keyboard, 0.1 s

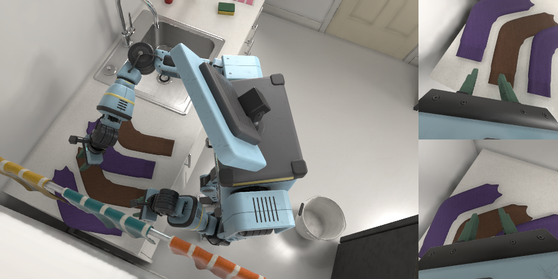R -418 1150 430, -59 78 -20, -31 1 95, 45. L -188 1184 262, -58 81 7, 12 0 99, 45. Base. Camera 2173, 7 90 43, 100 -7 0

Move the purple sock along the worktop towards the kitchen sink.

-
